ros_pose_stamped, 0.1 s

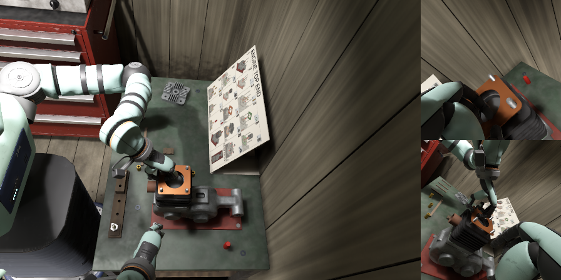R 475 -185 1081, 8 20 -98, 37 91 21, 49, tips 12 -3 105, 13 82 105, 6 37 62. L 486 1 1022, 0 -14 -99, -100 -1 0, 5, tips 15 -25 90, 15 -50 91, 5 -37 57. Base. Camera 512 -331 1797, 12 51 -85, 99 -2 13
right_pose: {position: {x: 0.4753, y: -0.1847, z: 1.0808}, orientation: {x: 0.190, y: 0.976, z: 0.104, w: 0.019}}
right_gripper: {position: 0.0494}
right_thumb: {thumb_x: 0.0124, thumb_y: -0.0029, thumb_z: 0.1047}
right_index: {index_x: 0.0127, index_y: 0.0815, index_z: 0.1053}
right_middle: {middle_x: 0.0055, middle_y: 0.0366, middle_z: 0.0622}
left_pose: {position: {x: 0.4858, y: 0.0012, z: 1.0219}, orientation: {x: 0.708, y: -0.702, z: 0.048, w: 0.051}}
left_gripper: {position: 0.0054}
left_thumb: {thumb_x: 0.0145, thumb_y: -0.0254, thumb_z: 0.0904}
left_index: {index_x: 0.0151, index_y: -0.0499, index_z: 0.0912}
left_middle: {middle_x: 0.0055, middle_y: -0.0368, middle_z: 0.0573}
base: {forward: 0.0000, left: 0.0000, turn_left: 0.000}

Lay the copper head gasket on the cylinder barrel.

right_gripper: {position: 0.0492}
right_thumb: {thumb_x: 0.0126, thumb_y: -0.0027, thumb_z: 0.1048}
right_index: {index_x: 0.0127, index_y: 0.0817, index_z: 0.1053}
right_middle: {middle_x: 0.0055, middle_y: 0.0364, middle_z: 0.0627}
left_pose: {position: {x: 0.4857, y: 0.0011, z: 1.0115}, orientation: {x: 0.708, y: -0.703, z: 0.049, w: 0.051}}
left_gripper: {position: 0.0000}
left_thumb: {thumb_x: 0.0147, thumb_y: -0.0281, thumb_z: 0.0896}
left_index: {index_x: 0.0152, index_y: -0.0468, index_z: 0.0894}
left_middle: {middle_x: 0.0055, middle_y: -0.0369, middle_z: 0.0579}
base: {forward: -0.0001, left: 0.0001, turn_left: 0.000}
